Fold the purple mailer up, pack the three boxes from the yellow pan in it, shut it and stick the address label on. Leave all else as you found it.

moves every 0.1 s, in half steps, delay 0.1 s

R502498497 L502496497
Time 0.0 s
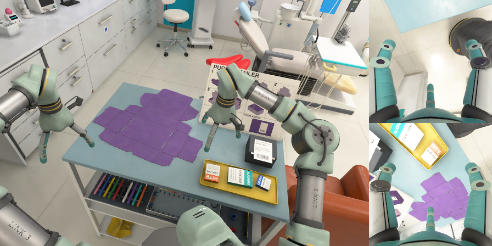C544 R541650392500600500400500499142t500418647i571541647m429541647e596607350 L413650372500600500600500501142t500582647i571459647m429459647e403594302

R502492497 L502492497
R502480497e496484503 L502478497e502482508
R501460498e496466503 L504460497e502464508
R503444499e496450503 L504444497e503448506
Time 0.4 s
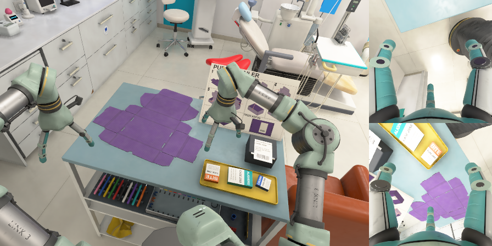C544 R541647392500600500400500499142t500418647i571541647m429541647e595604350 L413647372500600500600500501142t500582647i571459647m429459647e403591302

R504438497e493446501 L504438497e505444507
R504440497e493446501 L502438497e507446508
R502444497e495450502 L501442498e505450507
R502456497e498458503 L501454498e500456509
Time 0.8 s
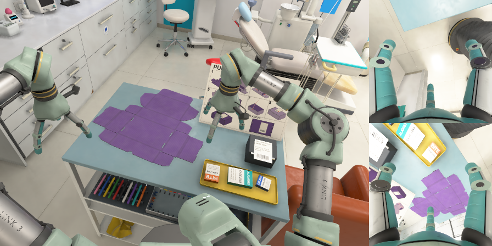C544 R541636392500600500400500499142t500418647i571541647m429541647e595593349 L413636372500600500600500501142t500582647i571459647m429459647e403581302

R502474497e501472507 L503472499e498468508
hold
hold
hold
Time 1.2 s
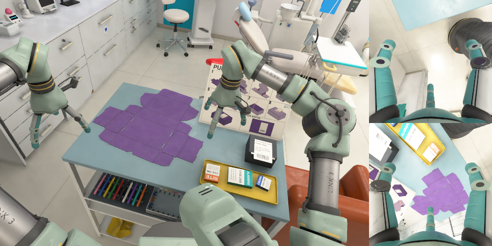C544 R541633392500600500400500499142t500418647i571541647m429541647e596590350 L413633372500600500600500501142t500582647i571459647m429459647e403577302

L502496497
hold
hold
B502504500
B508513500
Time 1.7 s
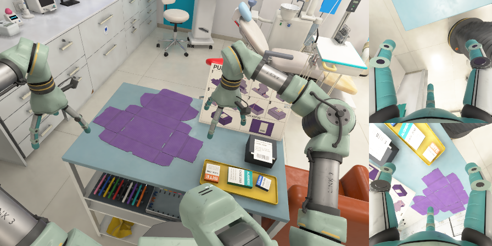C544 R541633392500600500400500499142t500418647i571541647m429541647e595590350 L413633372500600500600500501142t500582647i571459647m429459647e402577302

B515525500
B521537500
B526547501
B530553501
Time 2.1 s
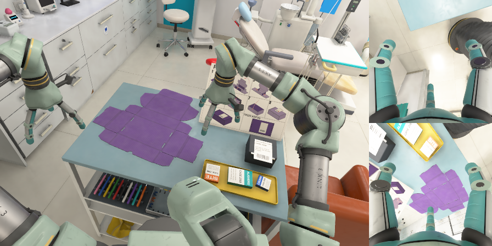C544 R531633398500600500400500499142t500418647i571541647m429541647e581590358 L403633379500600500600500501142t500582647i571459647m429459647e388578311

B532556501
B532557500
B531554500
B528548501
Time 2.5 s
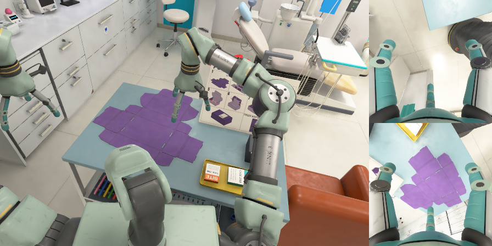C544 R505633412500600500400500499142t500418647i571541647m429541647e558590371 L378634392500600500600500501142t500582647i571459647m429459647e365577323

B523540501
B517530500
B510518500
hold
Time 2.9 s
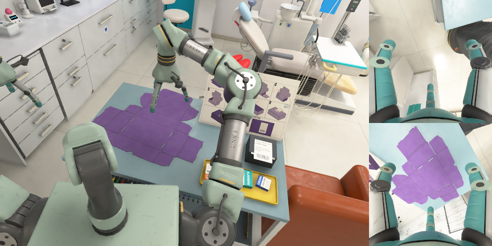C544 R489633421501600500400501499142t500418647i571541647m429541647e546589378 L362634401501600500600499501142t500582647i571459647m429459647e352577330

hold
hold
hold
hold
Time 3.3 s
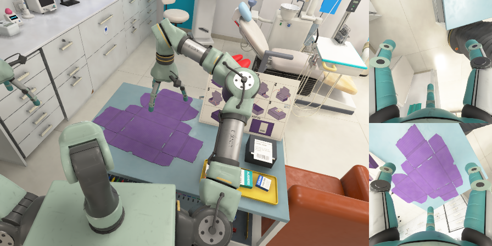C544 R491633420500600500400500499142t500418647i571541647m429541647e545589378 L364632400500600500600500501142t500582647i571459647m429459647e352577330

R492500502
hold
hold
hold
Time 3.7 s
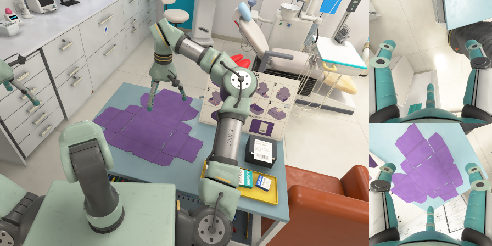C544 R489633421500600500400500499142t500418647i571541647m429541647e544589379 L362634401500600500600500501142t500582647i571459647m429459647e352577330

hold
hold
hold
L499498497
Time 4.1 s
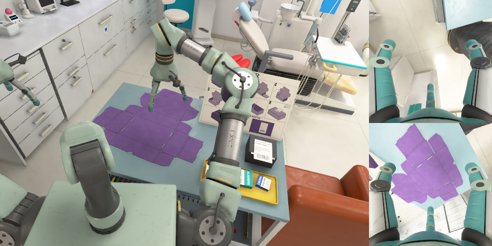C544 R490633420500600500400500499142t500418647i571541647m429541647e544589379 L362633400500600500600500501142t500582647i571459647m429459647e352577330

L498496495
L495494488501498498500
L489494482501496498500
L480494478502496497500
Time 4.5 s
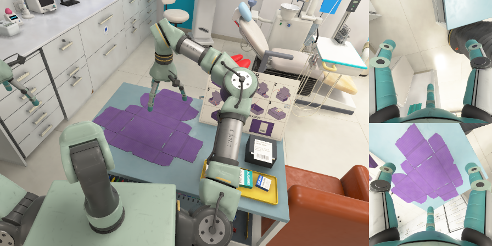C544 R490633420500600500400500499142t500418647i571541647m429541647e545589379 L361633399501600500600499502142t500582647i571459647m429459647e351578328

L473494474503494495500
L469496469503494495500
L466498463504492493500e479510463
L464500457504492493500
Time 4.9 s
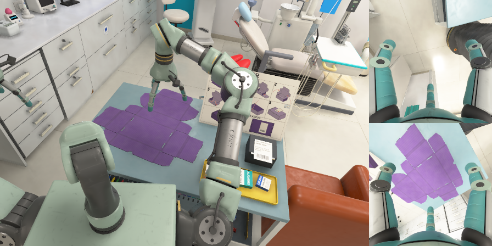C544 R489633420500600500400500499142t500418647i571541647m429541647e545589379 L356633395504600502600496505142t500582647i571459647m429459647e347580322

L465502453503492490500
L466508451504492489500
L466514451503494486500e467534452
L466520449504494484500e468538450
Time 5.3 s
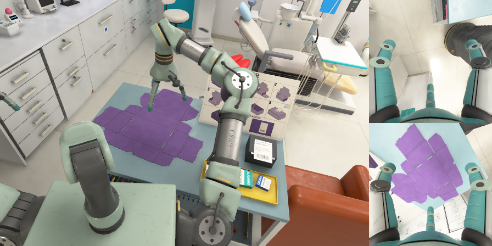C544 R490633420500600500400500499142t500418647i571541647m429541647e545589379 L350634387510599505599489510142t500582647i571459647m429459647e341585312

L474526449504496481500e468544450
L480532450505496480500e465556453
L489538455505498478500e466560458
L495544460504502477500e468566464
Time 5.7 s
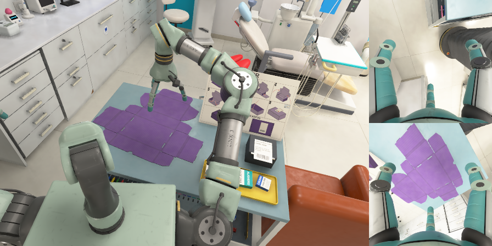C544 R489633420500600500400500499142t500418647i571541647m429541647e545590379 L345640378522597509596477512142t500582647i571459647m429459647e334595302

L505548466505506475500e467576473
L517550473505510475500e470580481
L529552482506512473500e472586489
L541552488506516473500e476586502
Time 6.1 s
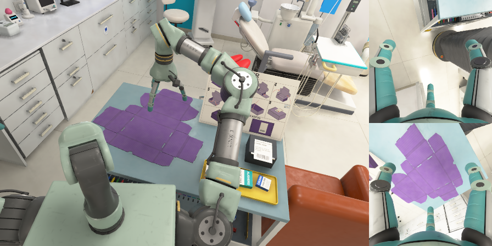C544 R489633420500600500400500499142t500418647i571541647m429541647e545590379 L347650373540591511591459507142t500582647i571459647m429459647e328609297

L551552499506518473500e478592515
L559552510506522476500e483590527
L565550523507524479500e486594542
L573550534510526483500e491590561
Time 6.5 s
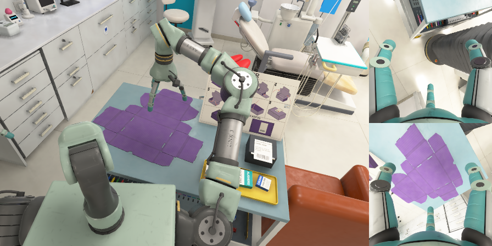C544 R489633420500600500400500499142t500418647i571541647m429541647e545590379 L355658374554584509584447495142t500582647i571459647m429459647e325625300

L583544544511528485500e496590573
Re494500503 L591536551511530488500e505576585
L601526554514534492500e512560598
L607516555515536497500e519544605
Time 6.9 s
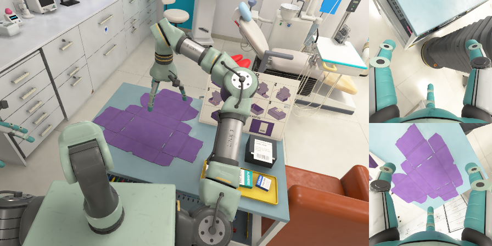C544 R489633421500600500400500499142t500418647i571541647m429541647e545590379 L370667382562578504577440478142t500582647i571459647m429459647e325638314

L614506554516538500500e525530610
L611498548516536504500e533516610
L609492543516538509500e536500605
L603488537516538511500e541486603
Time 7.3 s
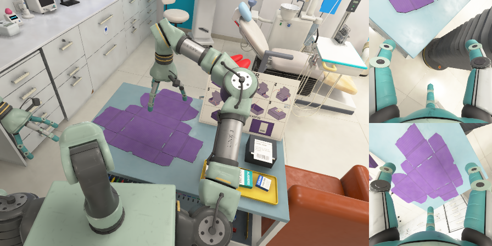C544 R490633420500600500400500499142t500418647i571541647m429541647e545589378 L390668392562579496569444454142t500582647i571459647m429459647e331642333

L596486533518536517500e544470598
L590484527519534520500e544460589
Re494504503 L581482523520532522500e548450582
L572478519519530524500e549444573
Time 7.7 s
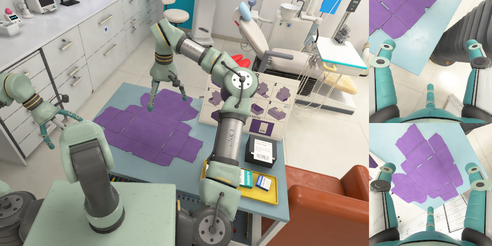C544 R490633420500600500400500499142t500418647i571541647m429541647e545589379 L407667398551585492561457434142t500582647i571459647m429459647e339635350

L565478515518528526500e549436564
L557478513517526528500e552434559
L549480511517524528500e551432549
L540478511517522528500e548430538
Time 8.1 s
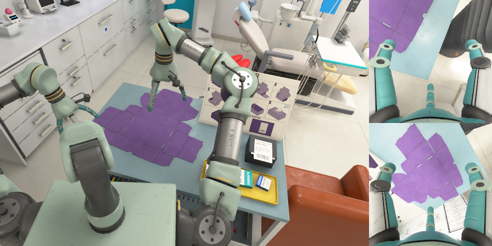C544 R490633420500600500400500499142t500418647i571541647m429541647e545590379 L418664401535593493554474420142t500582647i571459647m429459647e347623360

L531478510518520526500e545432530
L526478507518516526500e544436524
L521478507516514525500e540438518
L517480507514512524500e540444515
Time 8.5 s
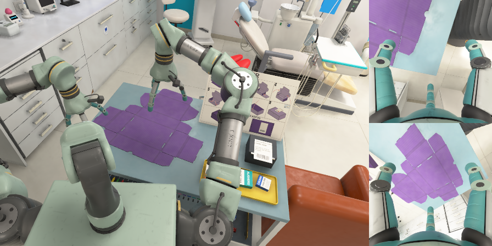C544 R490633420500600500400500499142t500418647i571541647m429541647e544589379 L423660404518598500546492412142t500582647i571459647m429459647e355611365

L512482507512510520500e534450510
L509484505511508518500e530458508
L505484503510508515500e525464505
L503486502507506513500e522472505
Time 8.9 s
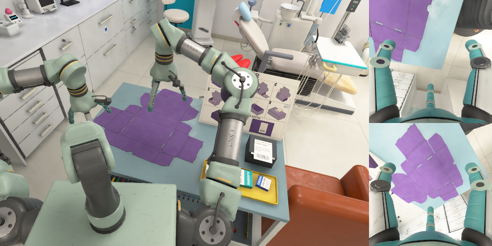C544 R490633420500600500400500499142t500418647i571541647m429541647e544589379 L424657406506600507541504409142t500582647i571459647m429459647e360602366

R502498497 L502488501506504510500e519480504
L502490501503502506500e514486503
hold
hold
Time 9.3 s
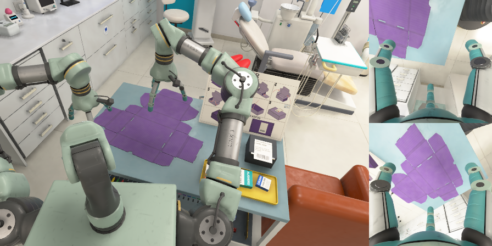C544 R490633420500600500400500499142t500418647i571541647m429541647e545590379 L424656406500599510538509408142t500582647i571459647m429459647e363599366

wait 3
L502496497
L503496495
hold
hold
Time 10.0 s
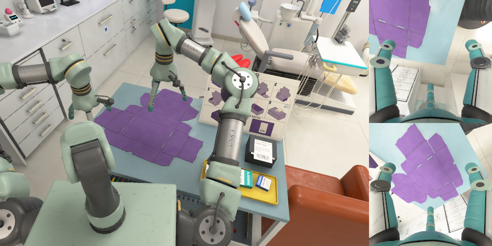C544 R490633420500600500400500499142t500418647i571541647m429541647e545590379 L424656406500599510538509408142t500582647i571459647m429459647e363599366

L502496497
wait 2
R497514514500484500500t500507500i494496500m506496500 L520504505502512501500t500492500i493504500m507504500
R491532529500468500500t500512500i490494500m510494500 L540512511503522502500t500488500i489506500m511506500
R488546542500456500500t500511500i490495500m510495500 L555518517503530502500t500489500i490506500m510506500
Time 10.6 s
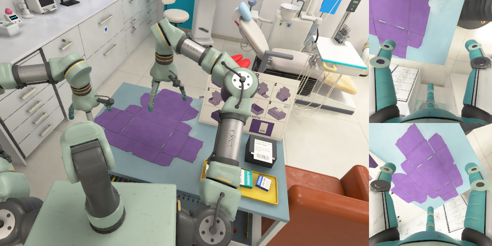C544 R489634422500600500400500494139t500423647i567538647m433538647e543591380 L426656406501599511534510407138t500577647i567462647m433462647e365599367

R489550544500456500500t500509499i491495499m509495499 L556518518503532502500t500492500i491505500m509505500
R490546543502456501500t500506500i491495500m509495500 L557518516503532502500t500494500i490506500m510506500
R489546540502456501500t500505500i491494500m509494500 L558518512503532502500t500495500i490506500m510506500
R489544540502454501500t500505500i490494500m510494500 L559518510502532501500t500494500i491505500m509505500
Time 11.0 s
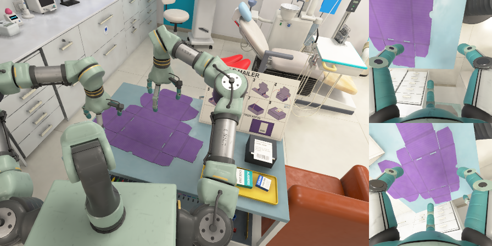C544 R487643430500600500406500466112t500434647i554532647m445532647e538596384 L436660410501599512515512402111t500566647i554469647m446469647e373600373

R488546542500454500500t500507500i490494500m510494500 L559518510502532501500t500493500i490506500m510506500
R487546543500456500500t500508500i490494500m510494500 L559516510503530502500t500492500i490506500m510506500
R488548542503456499500t500508500i496498500m504498500 L560518508503530502500t500492500i496502500m504502500
R488546537502456501500t500508500i496498500m504498500 L560518504503530502500t500492500i496502500m504502500
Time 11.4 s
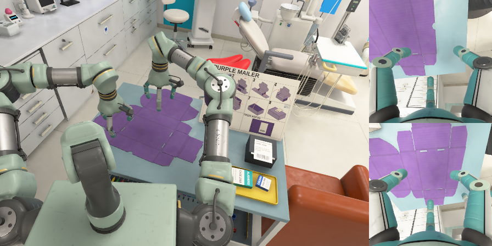C544 R484652438500600499419499441088t500443647i543525647m457525647e531602387 L447664412503599513495513401087t500557647i542476647m458476647e381601378

R491544532502454501500t500508500 L560518499503532499500t500491500
R491546525500456500500t500499500i496498499m504498499 L558518494504532500500t500501499i496503499m504503499
R495546518503456499500t500510499i483490497m517490497 L557518488503532502500t500490498i483510496m517510496
R495546509502456501500t500502500i497499500m503499500 L555518483503532502500t500496499i496502499m504502499
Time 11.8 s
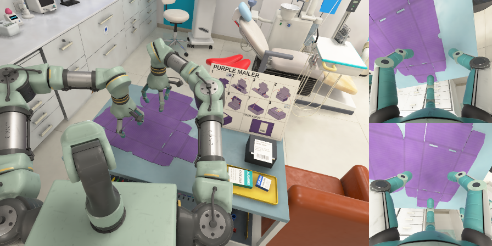C544 R482662445500600499442500418073t500450647i536521646m464521646e526608389 L459668412505599514473515405071t500549646i536480646m464480646e389603382

R501542503502458501500t500514498i489493498m511493498 L550516480502530501500t500497501i504497501m496497501
R502528497500470500500t500499500i508505501m492505501 L535510483502520501500
R502512497t500498500
R500500496t500495501
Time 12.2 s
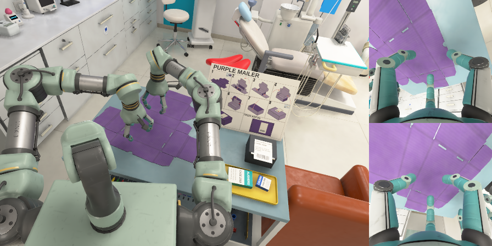C544 R482668446500600500460500409064t500457646i533519646m466519646e526611390 L466670410506599515460516410074t500546647i538478647m462478647e395604384

hold
hold
L501498498
hold
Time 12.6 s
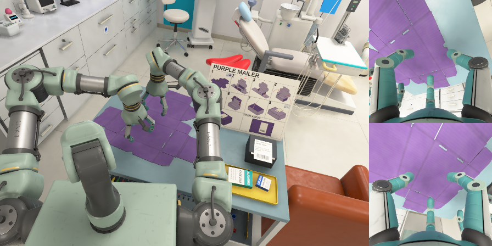C544 R482668446500600500460500408076t500454647i539523646m461523646e526611390 L466670410506599515460516410076t500546647i539477647m461477647e395604384

R501496494
hold
hold
hold
R503540495 L500534496
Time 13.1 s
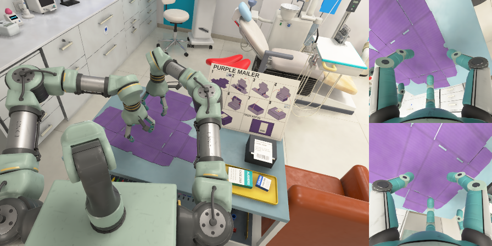C544 R482668446500600500460500408076t500454647i539523646m461523646e527611390 L466670410506599515460516410076t500546647i539477647m461477647e395604384

R504582493 L503570495
R507618492 L503598495498500499500
R505616496 L504596497
R503598495 L504584497
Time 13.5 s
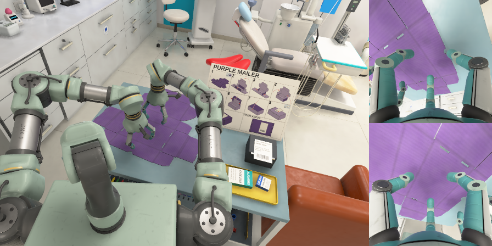C544 R483686445500600500460500408076t500454647i539523646m461523646e530621392 L466685410506599514460515410076t500546647i539477647m461477647e395613387

R499574493 L502568497
R500556496502500501500 L503554499
R500546496 L502546501
R501538498 L503536504
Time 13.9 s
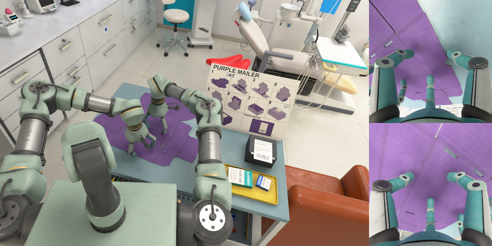C544 R483698445500600500460500408076t500454647i540523646m461523646e531629393 L467697410506599514460515410076t500546647i539477647m461477647e396620389

R502532497 L503526504
R502538497 L502524505t500501500
R501546498 L503524506
R503552499i500501502m499501501
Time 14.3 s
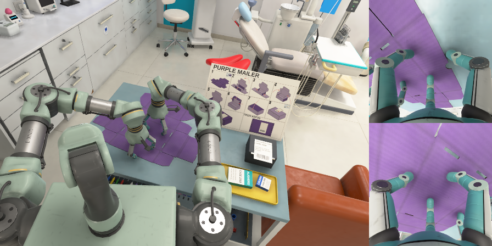C544 R483699444499600501459501409076t500453646i540522645m461522645e530630393 L467698410506599513460514410075t500544645i539477647m461477647e397622389

R503558499i500501503m499501502
R501560498t500501500 Lt500503502
Ri500501504
Rm498501503
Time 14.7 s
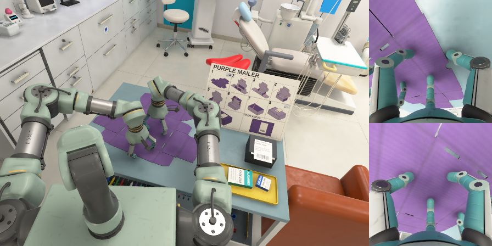C544 R483699445499600501459501409076t500453646i540522644m461523645e529631393 L467698410505599512460513410074t500544645i539477647m461477647e398622390

Rt500502501
Ri499502505 Lt500504503
R504558497m497501503 L501520507
R504552497m497501503 L497512510t500505503
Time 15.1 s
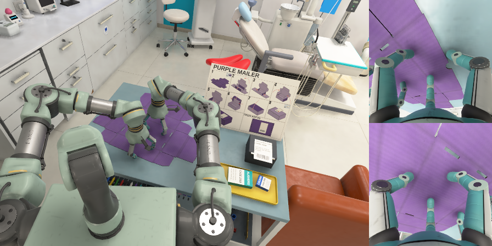C544 R483698445500600500459500409076t500453647i540522645m461523646e529631393 L467698410505599512459513410075t500545646i539477647m461477647e398622389

R503542499 L491504516
R503538499i500503504m497502503 L490498522
R501534498t500502500 L491496525
R502534497t500502500 L498498524t500501500
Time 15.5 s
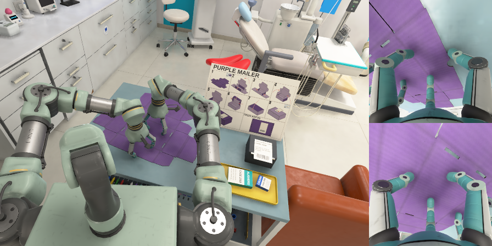C544 R483698445499600499460499409075t500454647i540523647m461523647e529630393 L466697412506599512460514409078t500550648i539477647m461477647e397621389

Rm496501502 L503498523
Rt500499500 L508500523t500497499
Ri500503502m495502501 L507500520t500495499
L506500515t500493499
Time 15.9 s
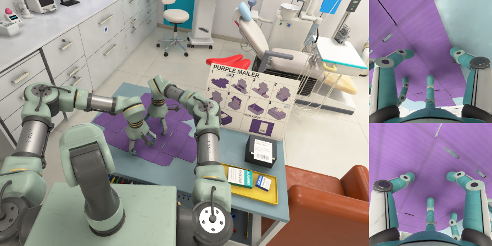C544 R483698445499600499460499408074t500455647i539522647m461522648e529630393 L467697416506599513460514409080t500553648i539477647m461477647e398621389

Lt500492499
Rm495503501 L502496508t500489499
L502492508t500488499
Ri501504501m495503500 L502486508t500486499
L502480508t500485499
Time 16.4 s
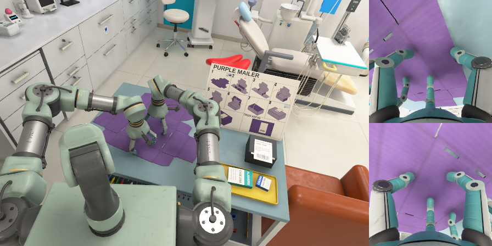C544 R483698445500600499460499409075t500454647i539522647m461522647e529630393 L467697416506599513460514409081t500553647i539477647m461477647e398621389

L502476508t500484498
Ri502504502m495503501 L504474509t500483498
Rt500499500i502504502 L505474512t500482498
Rm494503501 L506472515t500481497
